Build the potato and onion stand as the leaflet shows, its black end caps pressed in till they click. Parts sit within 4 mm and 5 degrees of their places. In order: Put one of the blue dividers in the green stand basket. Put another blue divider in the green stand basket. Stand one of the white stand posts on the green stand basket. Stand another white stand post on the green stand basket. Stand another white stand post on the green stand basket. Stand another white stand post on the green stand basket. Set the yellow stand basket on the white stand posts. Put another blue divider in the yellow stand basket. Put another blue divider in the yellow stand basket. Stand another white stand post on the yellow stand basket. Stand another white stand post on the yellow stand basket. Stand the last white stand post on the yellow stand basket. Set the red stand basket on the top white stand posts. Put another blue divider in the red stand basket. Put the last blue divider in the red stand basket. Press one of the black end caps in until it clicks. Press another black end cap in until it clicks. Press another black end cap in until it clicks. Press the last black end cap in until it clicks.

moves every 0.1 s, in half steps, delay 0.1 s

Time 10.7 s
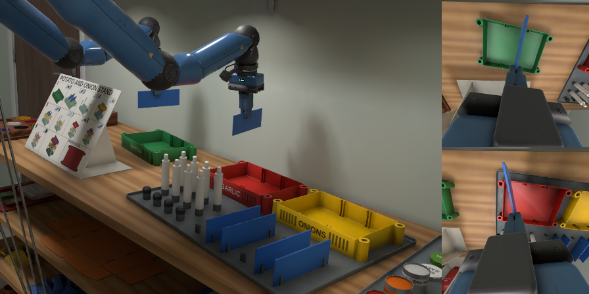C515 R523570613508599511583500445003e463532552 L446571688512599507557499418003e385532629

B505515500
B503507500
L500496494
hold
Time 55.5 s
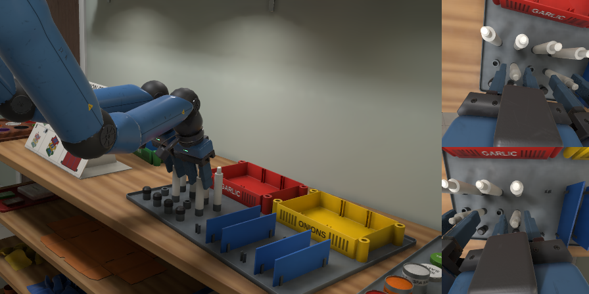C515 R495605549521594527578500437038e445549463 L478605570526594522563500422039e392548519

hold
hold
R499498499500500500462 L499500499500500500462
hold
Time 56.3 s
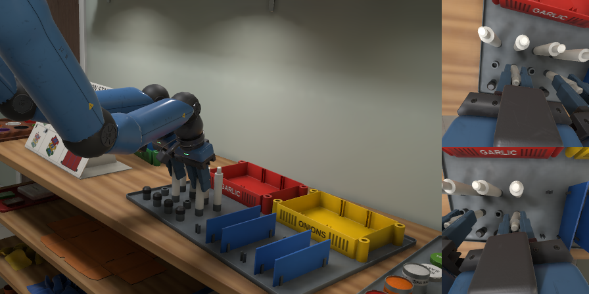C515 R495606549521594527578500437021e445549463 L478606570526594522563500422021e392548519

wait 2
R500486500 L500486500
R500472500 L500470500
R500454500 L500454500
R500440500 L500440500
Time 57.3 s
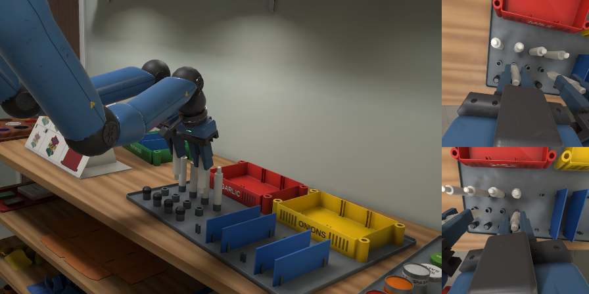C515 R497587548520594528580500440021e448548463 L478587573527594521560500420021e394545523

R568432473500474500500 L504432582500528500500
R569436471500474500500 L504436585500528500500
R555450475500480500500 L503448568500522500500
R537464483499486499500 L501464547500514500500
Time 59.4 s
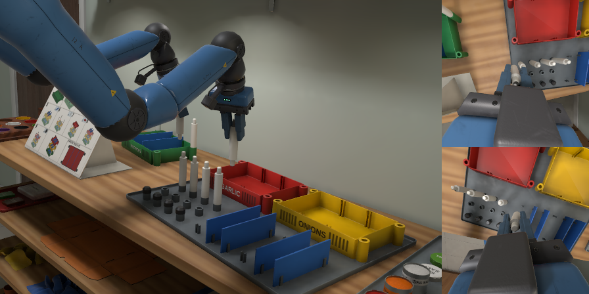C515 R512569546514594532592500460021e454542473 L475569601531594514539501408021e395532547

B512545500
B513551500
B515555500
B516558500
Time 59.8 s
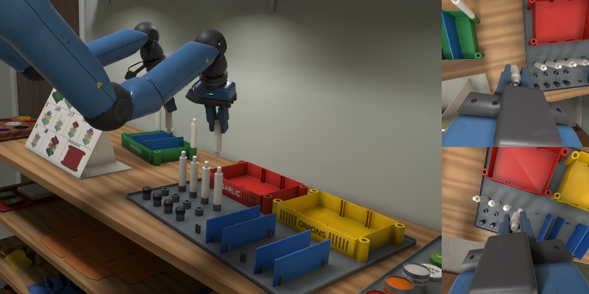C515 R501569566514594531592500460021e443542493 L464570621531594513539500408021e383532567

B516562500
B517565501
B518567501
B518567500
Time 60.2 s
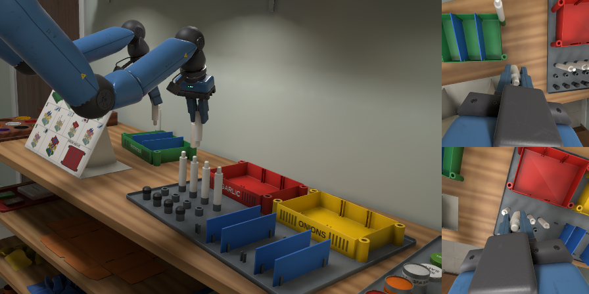C515 R486569591514594531592500460021e428542519 L450569646531594514539500408021e369532593

B518566500
B517564500
B517562500
B516559500
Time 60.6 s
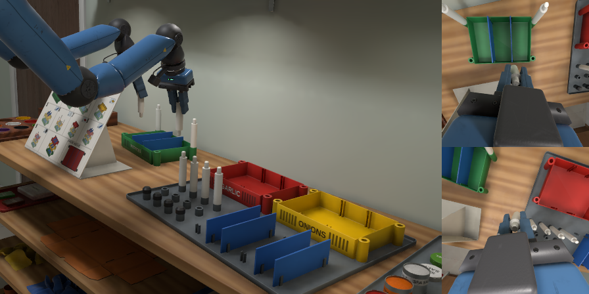C515 R471569618514594531592500460021e414542544 L435570673532594513539500408021e354532619

B514555500
B513549500
B512543500
B510537500
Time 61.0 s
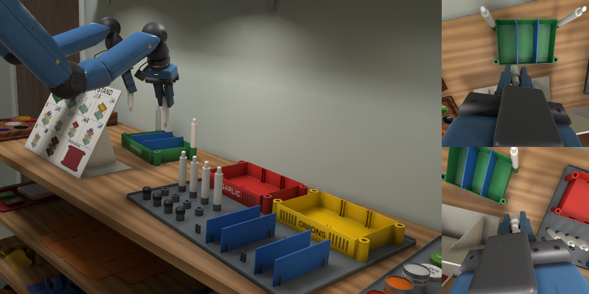C515 R459569639514594531592499460021e402542565 L422570694532594513539500408021e343532639

B508530500
L503496494 B506522500
B504514500
B501506500
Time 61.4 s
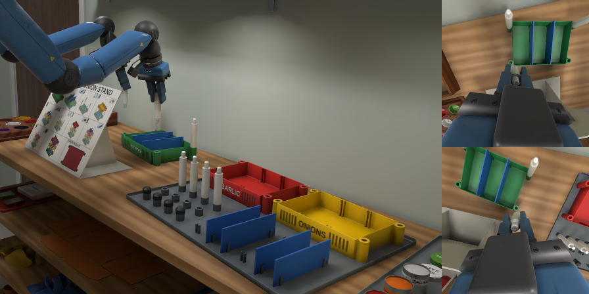C515 R453569650514594531592500460021e397542574 L416570705532594513539500408021e337532648

hold
hold
hold
hold
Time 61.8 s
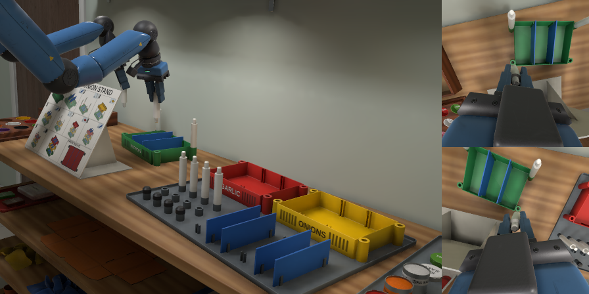C515 R453569650514594531592500460021e397542574 L416569705531594514539500408021e337532648

hold
R499514504 L499514504
R501530501 L500530500
R501552499 L501552499500500503500
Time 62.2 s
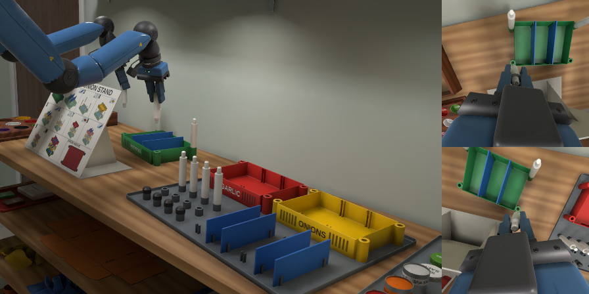C515 R453572651514594531592500460021e397542574 L416572706531594513539500408021e337532648

R503568500500498500500 L503570500499500504500
R503576503 L504576504
R503572506 L503574506500498503500
R502556504 L500558503
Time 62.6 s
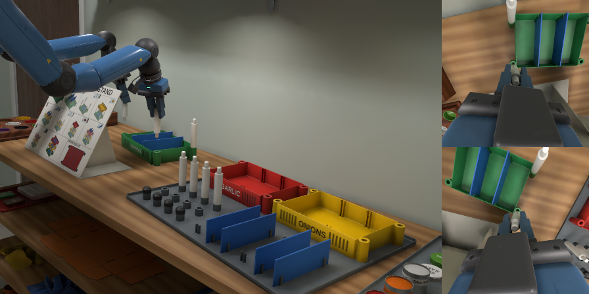C515 R454587651513594531592500461021e395544572 L417587706529595512539500408021e338531649

R499536501 L501536501
R499516499 L500516500500500500500
R500504497 L499502499
hold
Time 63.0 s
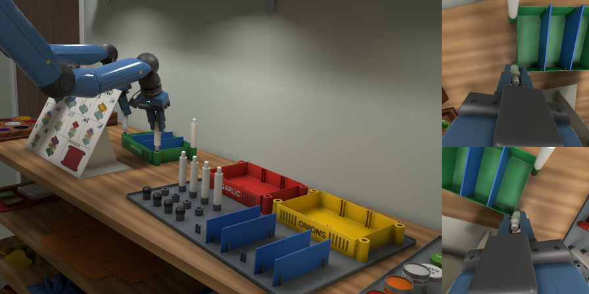C515 R454594652514594531592500461021e395544572 L417594706528595513539501408021e339529649

hold
hold
hold
hold
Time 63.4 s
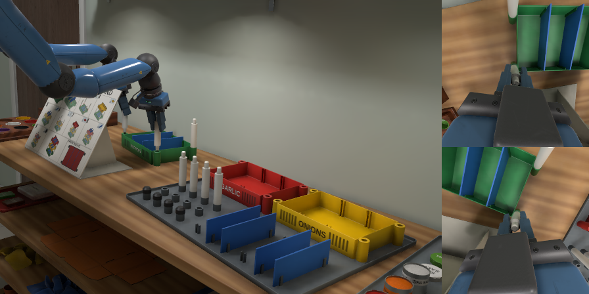C515 R454594652514594531592500461021e395544572 L417594706528595513539501408021e339530649

hold
hold
R499500499500498500500 L500500500
R499504499 L500502500
R499508499499500501500 L499506499
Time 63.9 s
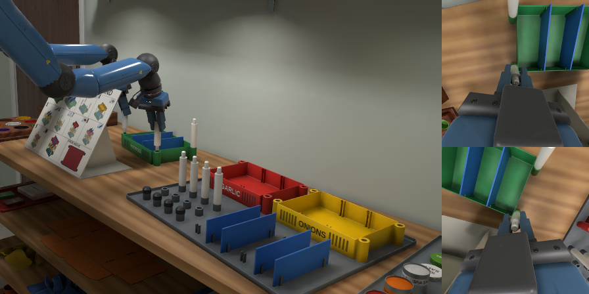C515 R454594651513594531592500462021e395544572 L417595706528595513539501408021e339529649

R499510499 L499510499497498500500
R500508500 L500510497
R499510499 L500508500500500500500
R499510499 L500510500
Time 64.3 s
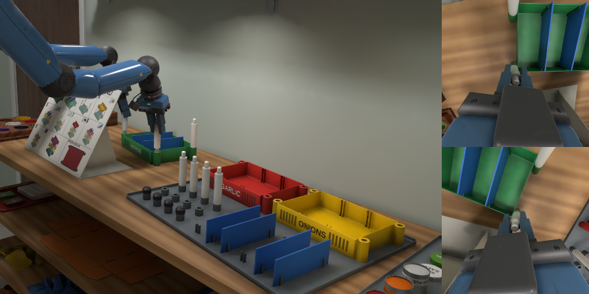C515 R454596651513594531592500461021e395544572 L417597706528595512540500408021e339529650

R499510499 L500510500
R500510500 L500508500
R500510500 L500508500
R500508500 L500508500
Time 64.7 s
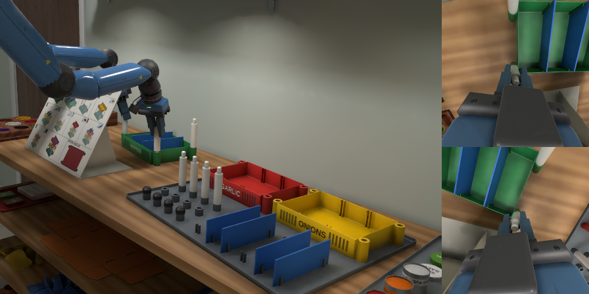C515 R454599651513594531592500461021e395544572 L417599706528595512540500408021e340528650

R499506499 L499506499
L499506499
hold
hold
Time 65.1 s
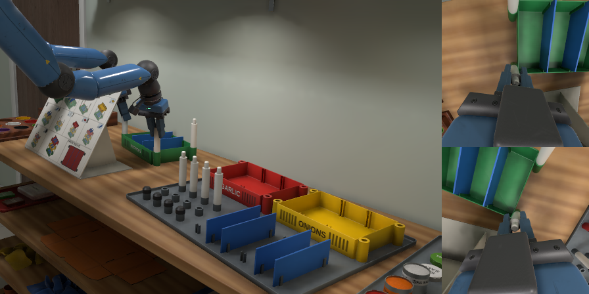C515 R454599651513594531592500461021e395544572 L417600706528595512540500408021e340528650

L501500501500500500500
hold
hold
hold
R500506500500500500517 L501502501500500500517
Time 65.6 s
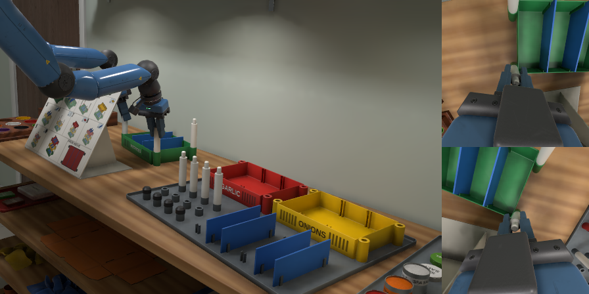C515 R454599651513594531592500461021e395544572 L417600706528595512540500408021e340528650

hold
hold
hold
L500500500
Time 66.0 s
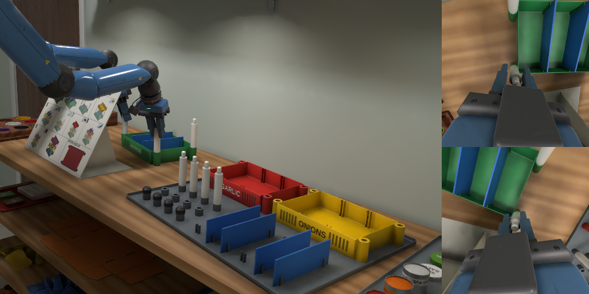C515 R453600651513594531592500461035e395545571 L417600706528595512540500408038e340527650

hold
R499496499
R499480499 L497484497
R499464499 L498468496
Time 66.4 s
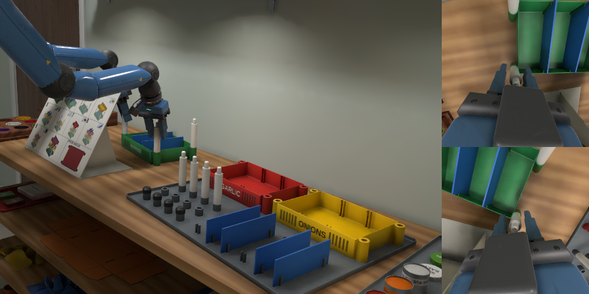C515 R454600651513594531592500461038e395545571 L417600706528595512540500408038e339528650

R500454500 L500456497
R500450500500500500492 L500450500500500500492
R499434499500502500500 L499434499
R496418496499504501500 L495414493500498500500
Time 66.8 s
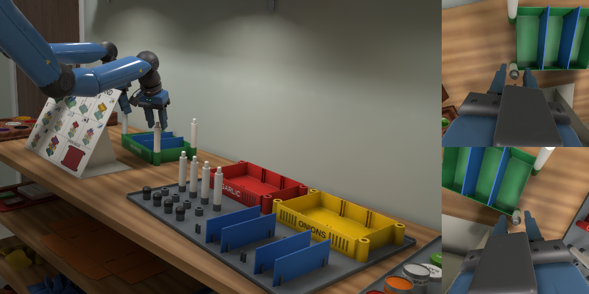C515 R454589651513594531592500461038e395544572 L417589706528595512540500408038e338531649

R487422491500514500500 L486420482500492500500
R478442483500526500500 L476442470500486500500
R471458479500534500500 L470458462501482499500
R468462479500538500500 L467462459501482499500
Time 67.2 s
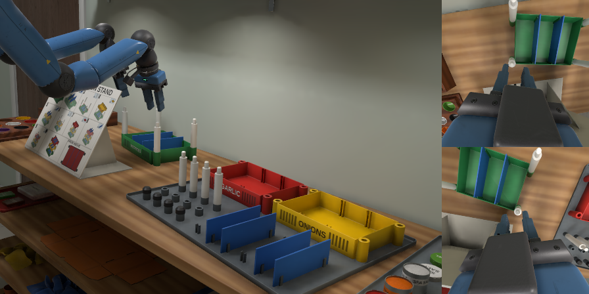C515 R450574649517594529586500448030e393545572 L414574701528595515547500412030e335537644

R469464477500538500500 L468466458501482499500
R471466479500536500500 L470468459500480497500
R478472483500530500500 L474474466499484499500
R482480487499522501500 L482480475500490500500
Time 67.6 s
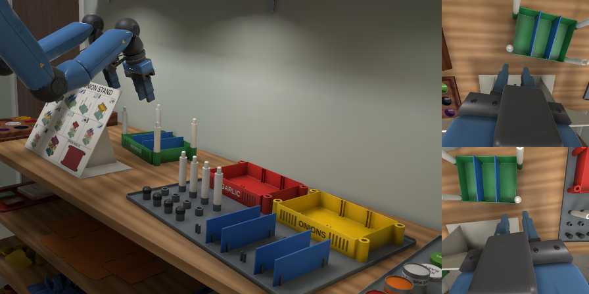C515 R444566644525594524568500427030e388548571 L407566692528594520559500419030e331543638

R491490492499512501500 L491490486500494500500
R497498497 L496498496
hold
hold
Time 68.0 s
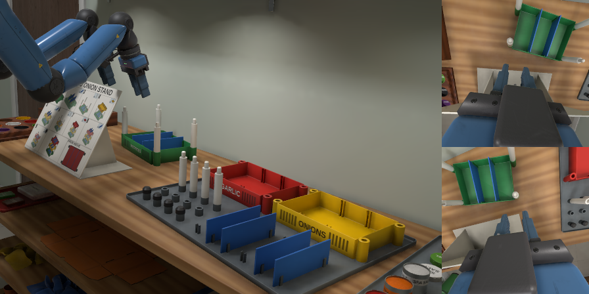C515 R442564642526594521562500422030e388548572 L405564690527594521562500421030e330544637

hold
hold
hold
R499498501
hold
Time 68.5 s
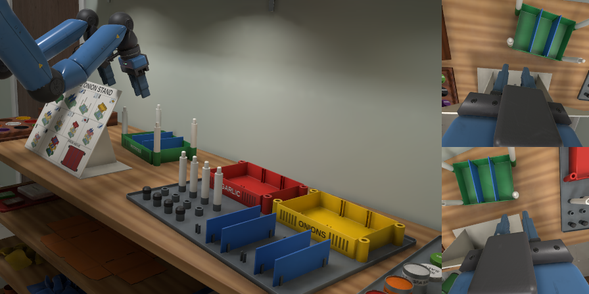C515 R442564643526594521562500422030e388548572 L405564690527594521562500421030e330544637

hold
hold
B500498500
B500494500
B501489500
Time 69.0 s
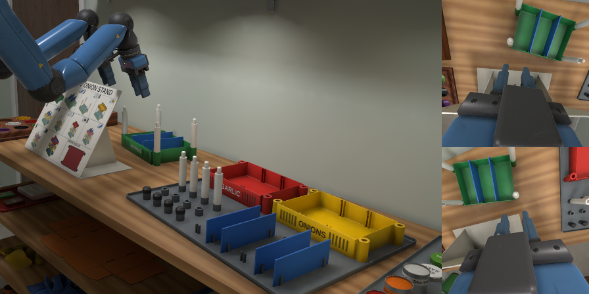C515 R442564642527594521562500422030e389548571 L405564690527594521562499421030e331544636

B502484500
B502478500
B502473500
B502469500
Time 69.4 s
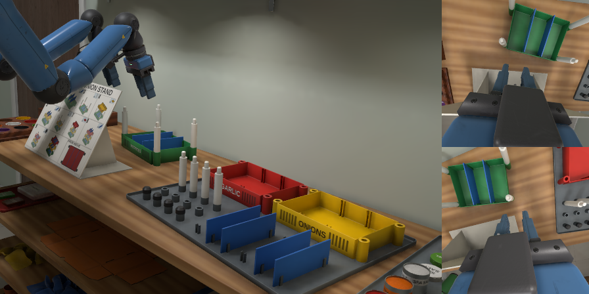C515 R449564636527594521562500422030e396548565 L412564683527594521562499421030e338544630

B503465500
B503461501
B503457501
B503453500
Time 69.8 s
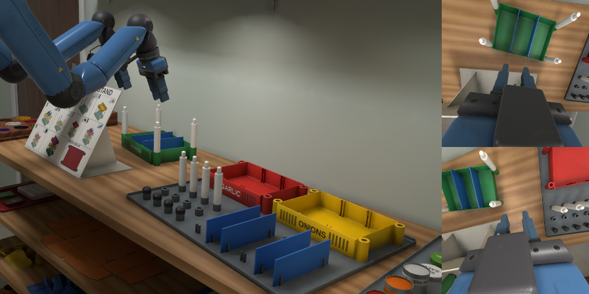C515 R462564625527594521562500422030e408548554 L425564672527594521562499422030e351544619

B504449500
B504446500
B505443500
B505440500
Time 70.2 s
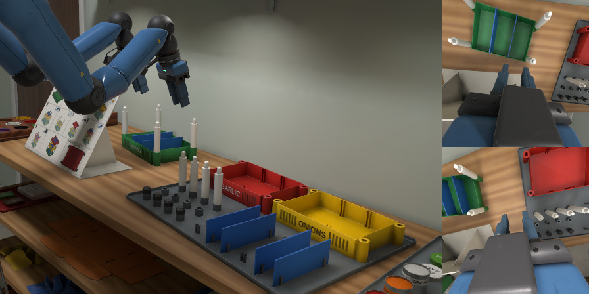C515 R480564609526594521562500422030e427548538 L443564656527594521562499422030e369544603

B505438501
B504436501
B505434500
B505433500
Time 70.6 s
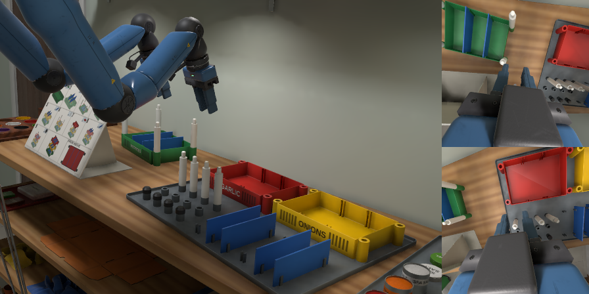C515 R502564591526594521562500422030e448548520 L465564638527594521562499422030e390544585

B505432500
B505432500
B506431500
B505432501
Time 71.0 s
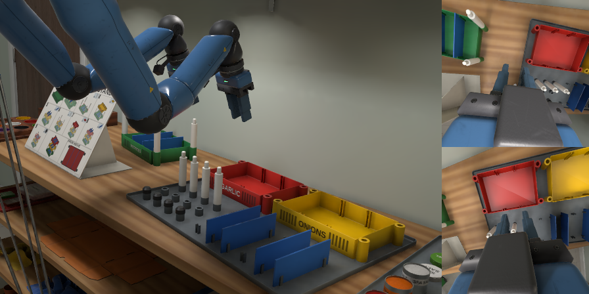C515 R525564570526594521562500422030e471548500 L488564618527594521562500422030e413544565

B505433501
B505433500
B505435500
B505437500
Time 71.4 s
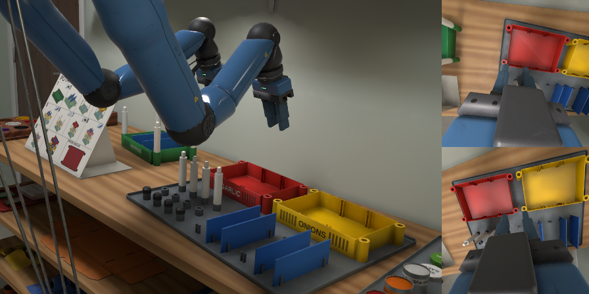C515 R548564551526594521563500422030e494548480 L510564598527594521562500422030e436544545

B505439500
B505441501
B504444501
B504447500
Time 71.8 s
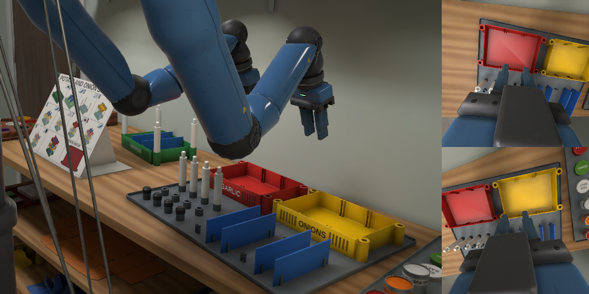C515 R568564534526594521563500422030e514548463 L530564581527594521562500422030e456544528

B504450500
B504454500
B503458500
B502462500
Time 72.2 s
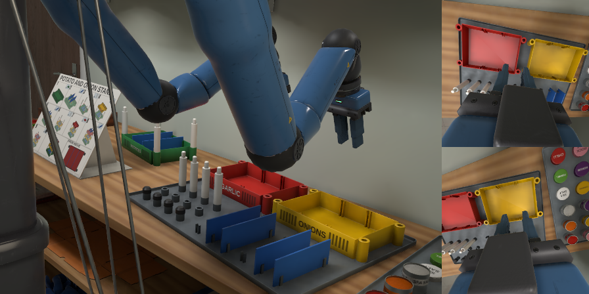C515 R584564520526594521563500422030e530548449 L546564567527594521562500422030e472544514

B502466500
B502471500
B502476501
B502481500
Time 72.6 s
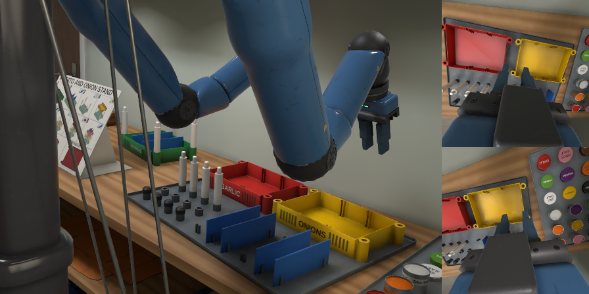C515 R593564512526594522563500422030e540548441 L556564559527594521562500422030e481544505

B502485500
B501490500
hold
hold
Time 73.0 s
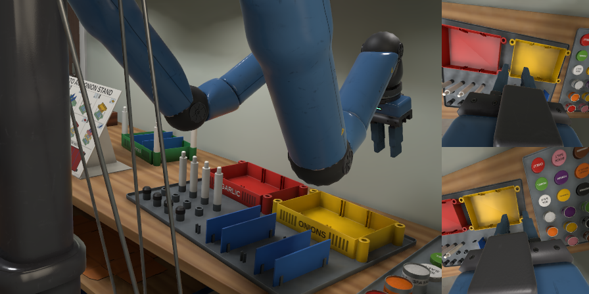C515 R597564509526594521563500422030e543548438 L560564556527594521562500422030e485544503

hold
hold
hold
hold
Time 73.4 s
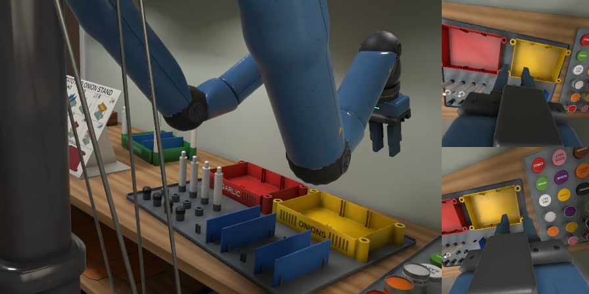C515 R596564509526594521563500422030e543548438 L559564556527594521562499422030e485544503

R504518498 L503518500
R504540501 L504540501
R506566505 L506566505
R507586507 L507586507
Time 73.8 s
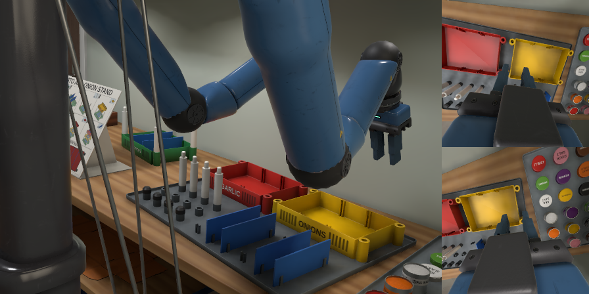C515 R598573510526594521563500422030e542549436 L560573557527594521562500422030e483546502

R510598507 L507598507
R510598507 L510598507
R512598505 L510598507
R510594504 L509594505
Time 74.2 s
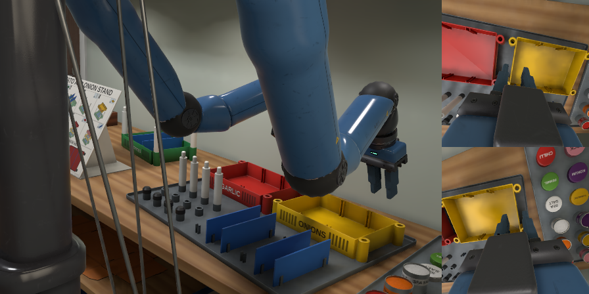C515 R600595511526594521563500422030e541551433 L562595558526594521562500422030e482547500

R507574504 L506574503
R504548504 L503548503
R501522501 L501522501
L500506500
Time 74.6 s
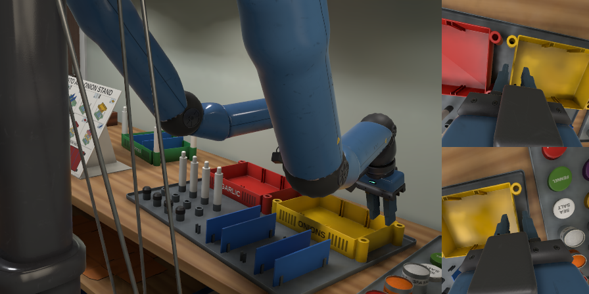C515 R601606512526594521563500422030e541551433 L563606559527594521562500422030e482547501

hold
hold
R486510495 L486508495
R474522490501500499500 L474520492503500500500
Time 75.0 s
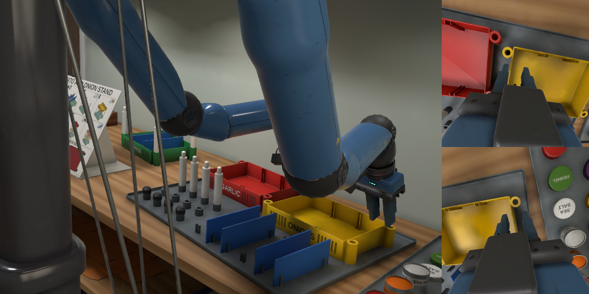C515 R600607512526594521563500422030e540552432 L562607559527594521562500422030e481548500

R477538495 L479540497
R489552503 L492552503
R500548508 L502548507
R507534510 L507532510
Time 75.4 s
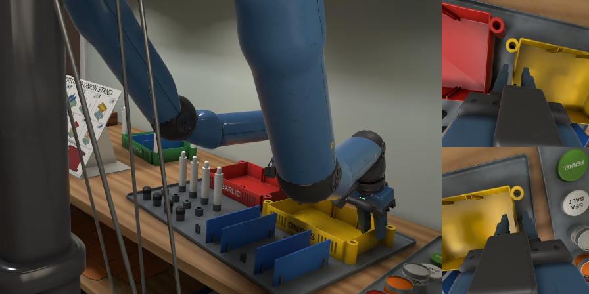C515 R597617512527594522563500422030e539552432 L559617559527594522562501422030e480549500

R506518505 L506516505
hold
hold
R499496499500500500470 L497498497500500500470
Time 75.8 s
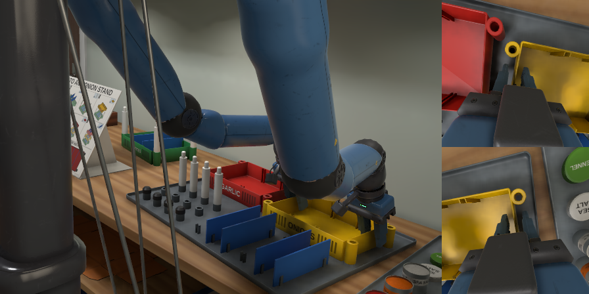C515 R598619512527594522563500422030e540552433 L560619560527594522562501422030e481548501

hold
hold
L501500501
hold
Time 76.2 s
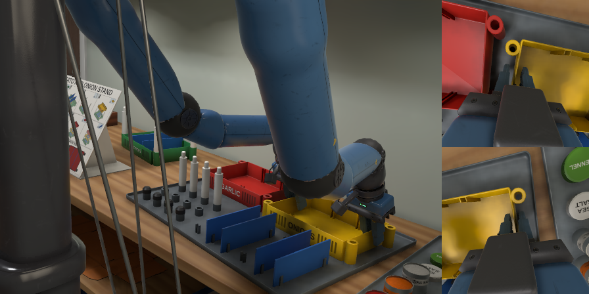C515 R598619512527594522563500422007e540552433 L560619560527594522562501422012e481548501

hold
hold
hold
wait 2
R499486499 L500484500
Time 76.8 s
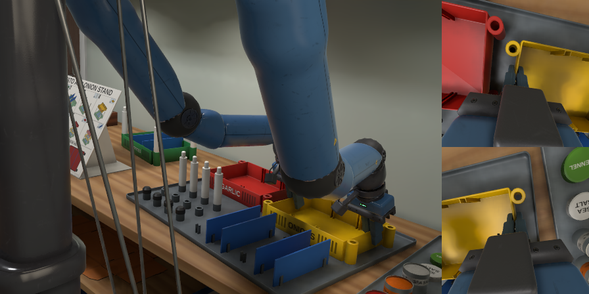C515 R598619512527594522562500422007e540552433 L560619560527594522562501422007e481548501

R500472500 L501470499
R503464500500500500500 L506464500500502500500
R506458500500502500500 L511458502
R511436502500504500500 L520436508500504500500
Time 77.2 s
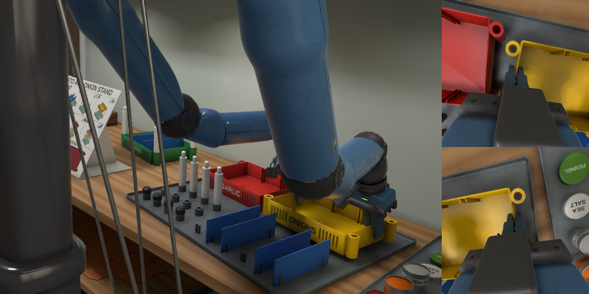C515 R599613512527594521562500421007e540552433 L561613560527594522561501421007e481548501

R517416505500506500500 L527418509500506500500
R520408505500506500500 L530408512500506500500
R520406505500506500500 L532406510499506501500
R519406504500506500500 L532404510497506500500
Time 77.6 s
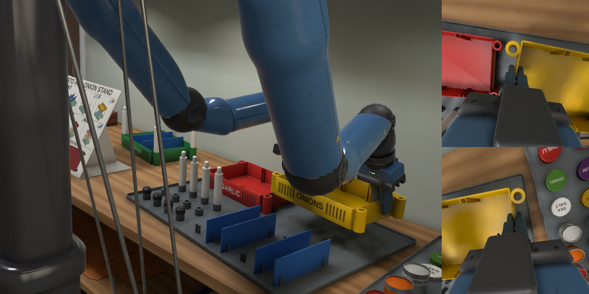C515 R602596513528594520558500419007e542549436 L567596562528594521558501419007e486543504

R517410505500506500500 L530410509499504499500
R513430504 L523430508500504500500
R509452503500502500500 L514452505
R504476501 L507476501
